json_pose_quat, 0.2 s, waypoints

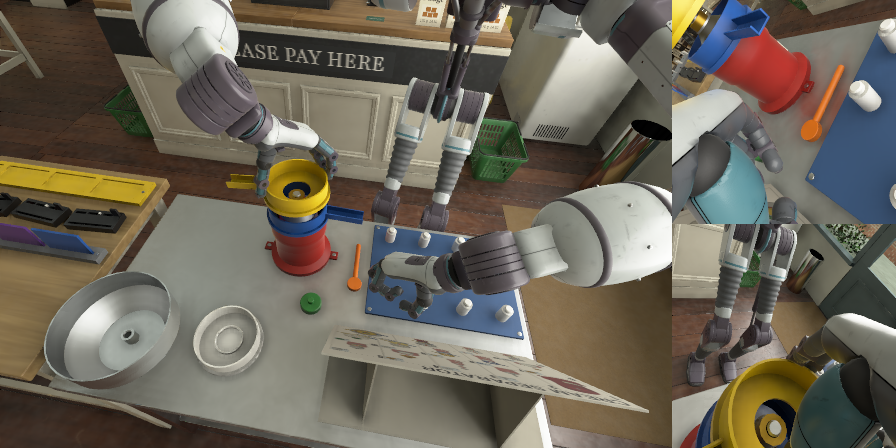R 572 -231 246, 1 -1 -100, -79 61 -1, 119, tips 21 -16 151, 31 134 152, 6 131 155. L 675 35 81, 25 -7 -96, 28 96 0, 16, tips 24 -33 133, 26 -83 135, 8 -54 93. Camera 1017 26 712, -60 -22 -77, -37 93 3
{"right": {"position": [0.572, -0.231, 0.246], "rotation": [0.002, -0.441, 0.897, -0.007], "gripper": 0.119, "thumb": [0.021, -0.016, 0.151], "index": [0.031, 0.134, 0.152], "middle": [0.006, 0.131, 0.155]}, "left": {"position": [0.675, 0.035, 0.081], "rotation": [0.132, 0.141, 0.981, -0.019], "gripper": 0.016, "thumb": [0.024, -0.033, 0.133], "index": [0.026, -0.083, 0.135], "middle": [0.008, -0.054, 0.093]}}

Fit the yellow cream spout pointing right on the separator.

{"right": {"position": [0.571, -0.230, 0.228], "rotation": [0.002, -0.441, 0.898, -0.002], "gripper": 0.113, "thumb": [0.019, -0.002, 0.153], "index": [0.029, 0.116, 0.157], "middle": [0.007, 0.118, 0.156]}, "left": {"position": [0.676, 0.034, 0.081], "thumb": [0.024, -0.032, 0.134]}}
